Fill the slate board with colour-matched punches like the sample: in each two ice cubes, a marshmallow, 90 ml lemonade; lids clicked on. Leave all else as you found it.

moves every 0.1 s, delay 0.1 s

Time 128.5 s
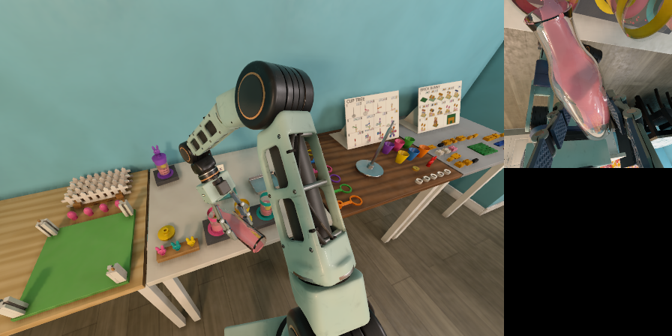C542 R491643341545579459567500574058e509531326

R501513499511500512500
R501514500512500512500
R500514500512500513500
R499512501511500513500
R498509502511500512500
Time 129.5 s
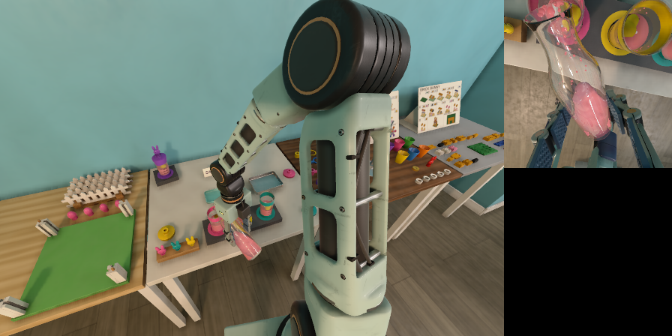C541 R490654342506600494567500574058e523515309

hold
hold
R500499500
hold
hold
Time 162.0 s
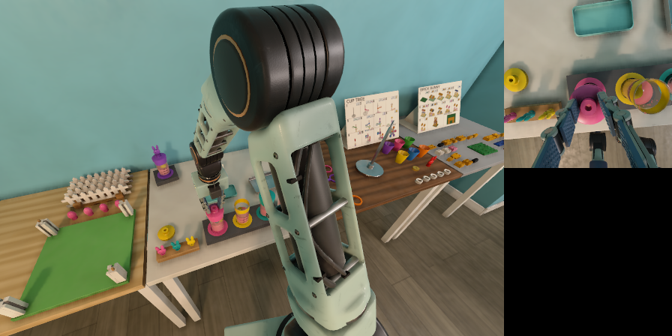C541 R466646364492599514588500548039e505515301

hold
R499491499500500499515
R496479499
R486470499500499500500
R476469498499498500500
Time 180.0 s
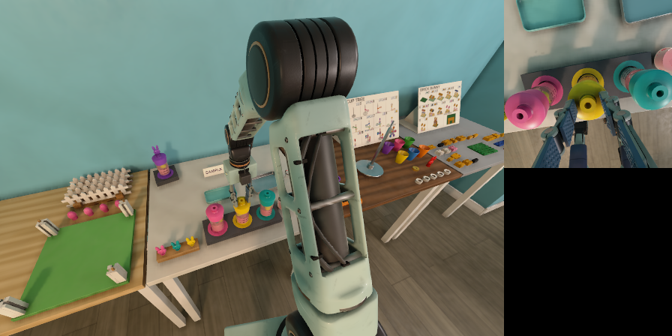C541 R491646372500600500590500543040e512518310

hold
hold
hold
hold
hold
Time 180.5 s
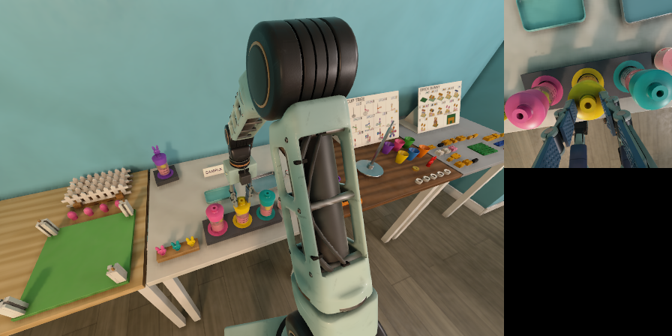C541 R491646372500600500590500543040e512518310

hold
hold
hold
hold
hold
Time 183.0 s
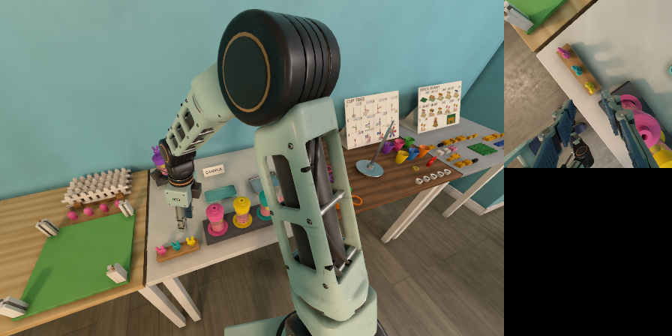C541 R446644346486599495499505600045e507518307

R499533500502481504500
R500523501502486503500
R501511500502493502500
R500504499501498501500
R500500500
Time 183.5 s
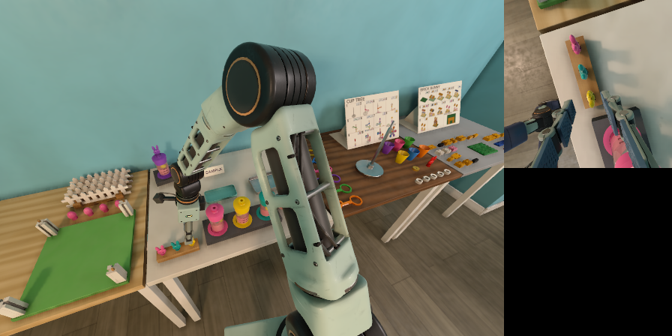C542 R445659345481598494468500595045e506525317

hold
hold
hold
hold
hold
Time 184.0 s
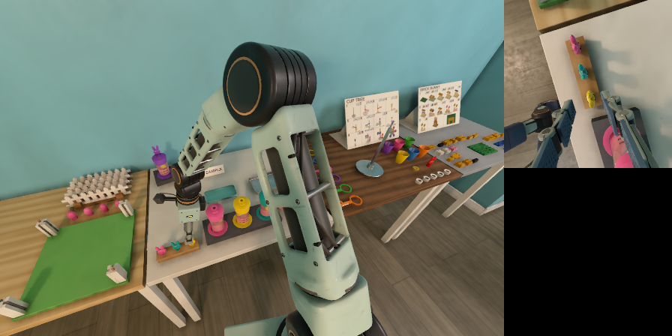C541 R445659345481598494468500595045e506525318

hold
R501509501500500500485
R502518501
R501523501
R500522500
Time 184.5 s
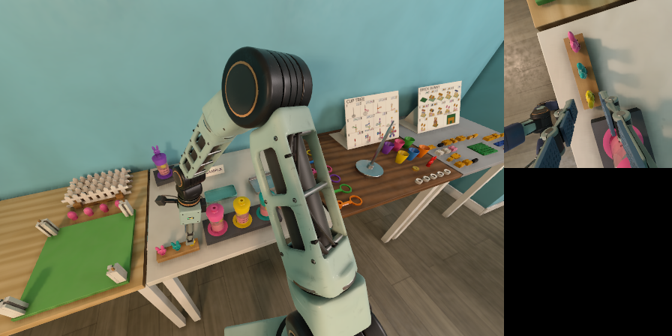C541 R445663345481598494468500595033e505527320

R500520500
R500517500
R500509501
hold
R500500500
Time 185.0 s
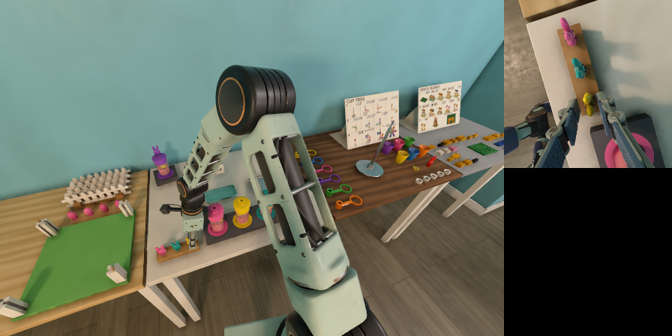C542 R445672345481598494468500595030e502532324

hold
hold
R500500500500499500470
hold
hold
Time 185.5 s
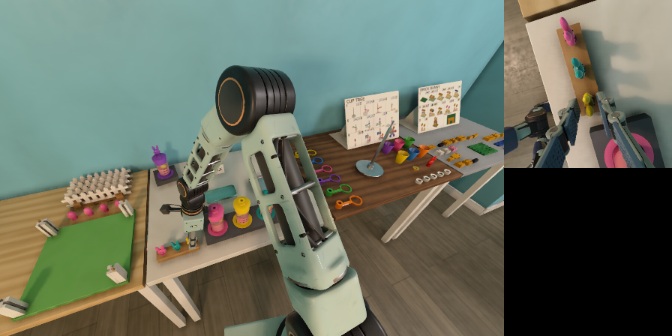C541 R445673346481598494467500594028e502532324

hold
hold
hold
hold
hold
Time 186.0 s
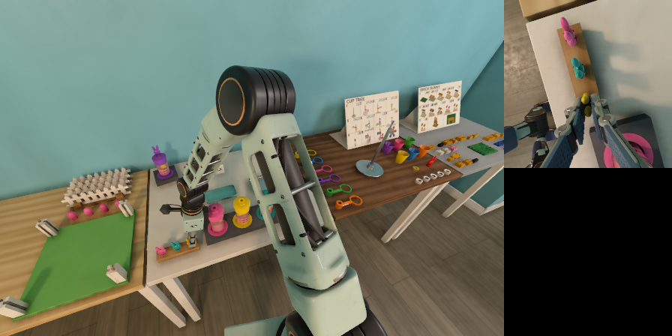C541 R445673346481598494467500594012e502532324

hold
hold
hold
hold
R500489500
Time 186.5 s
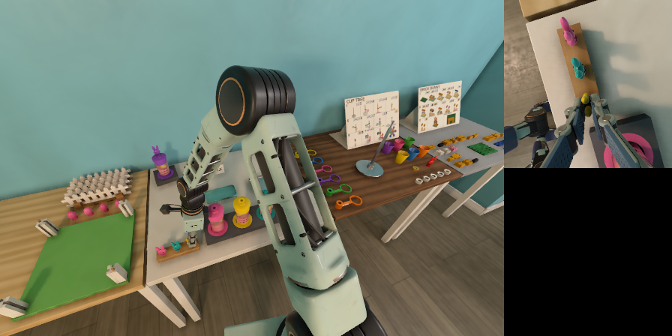C541 R445673346481598494467500594012e502532324

R500477500
R501467500
R501462500
R504459502
R509458505
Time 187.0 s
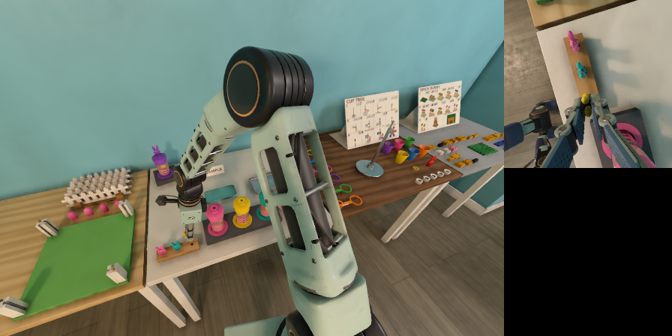C542 R445660346481598494467499594012e506525318

R516460510
R523463514e520485481
R531469518e519488484
R536473521
R540478524
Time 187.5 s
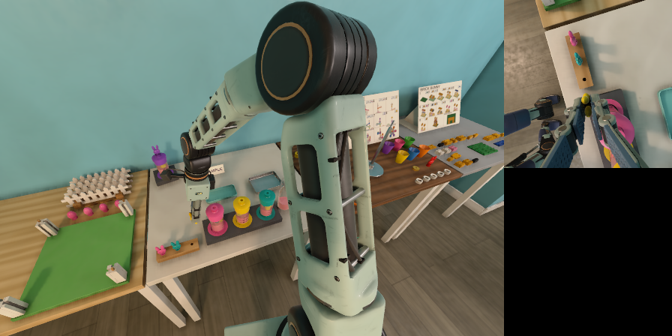C541 R456639351481598494467499594012e517516308

R541484524
R542490524
R543494525
R543497525
R539501522
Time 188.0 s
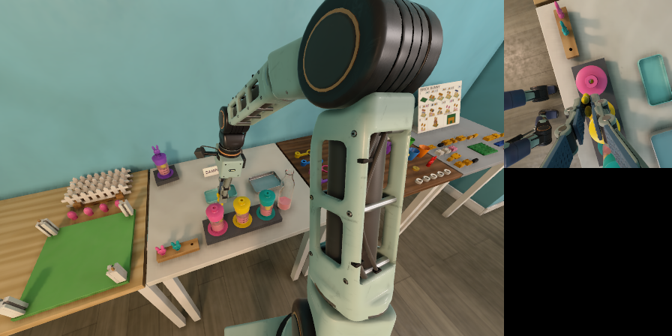C541 R478631364481598493467500594012e527514306

R529505516
R519508510
R509506505
R503503502
hold
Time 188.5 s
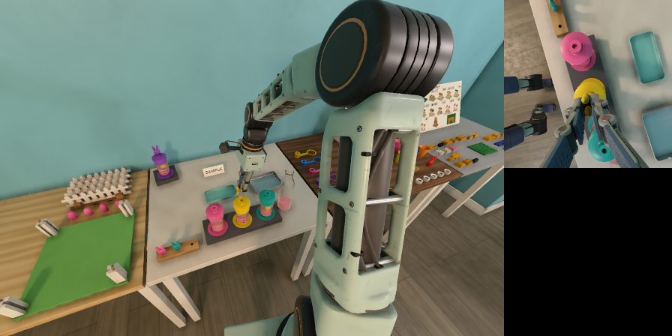C542 R491633372481598493467500594012e532516309

hold
hold
hold
hold
hold
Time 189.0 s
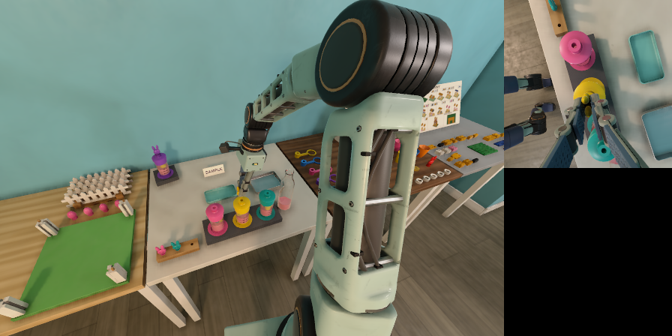C541 R491633372481598493467500594012e532516310

hold
R500504500
R501508500
R501510500
R500509500
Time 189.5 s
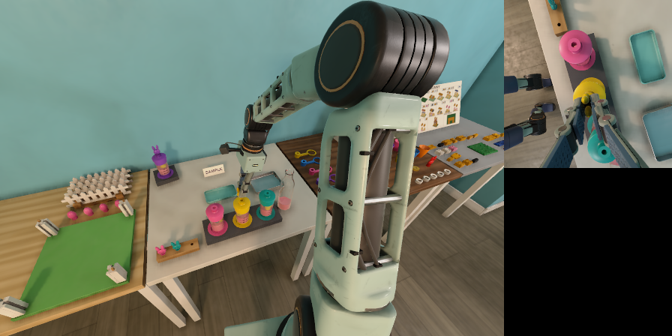C542 R492635372481598493467500594012e532517311

R500510500
R500510500
R500508500
R500505500
hold
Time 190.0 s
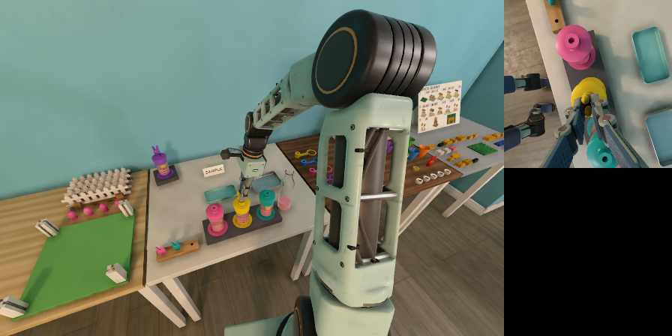C542 R492640372481598493467500594012e532518313

R500501500
hold
hold
R500501500500500500517
hold
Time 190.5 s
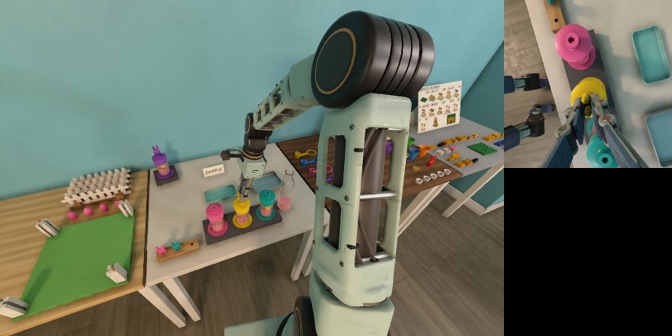C541 R492640372481598493467500594012e532518313

hold
hold
hold
hold
hold
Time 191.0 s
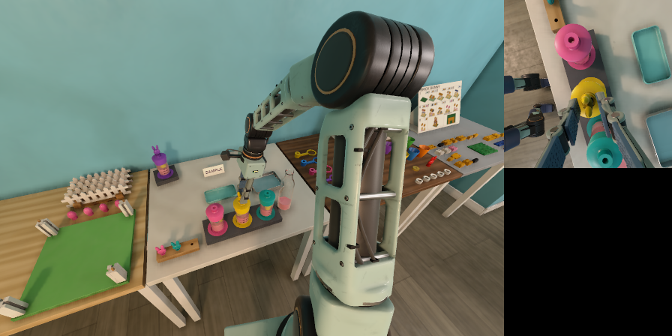C541 R492640372481598493467500594029e532518314

hold
R500488500500500500516
R499475499
R495464497
R488462494500501500500
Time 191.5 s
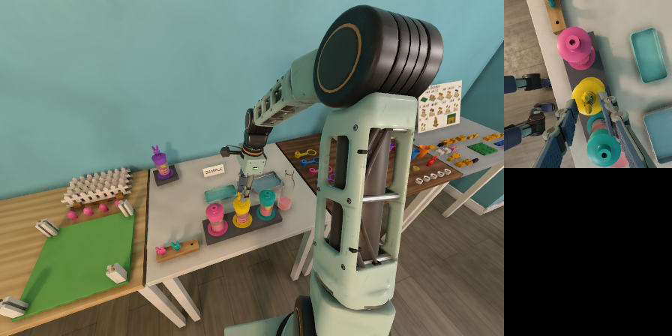C542 R492635372481598494467500594041e532516310

R475477489
R462497483
R455513479
R455521479
R456524479
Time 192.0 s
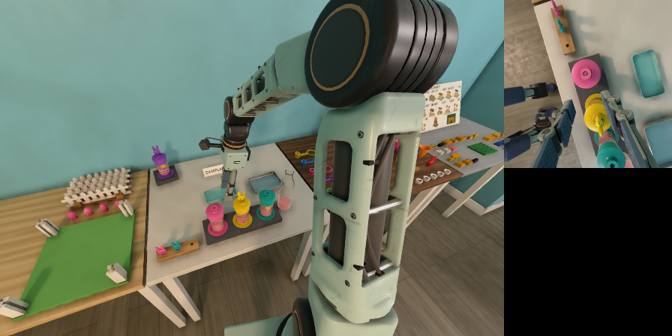C541 R477627365481598494468500595045e527513305

R456524480
R456524479
R457524479
R457523479
R457524478
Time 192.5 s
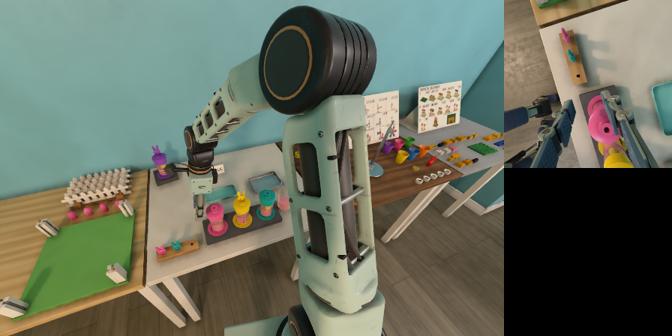C541 R453640354482598494468500595045e515518311

R457524478
R457524478
R459523478
R463522478
R470517483
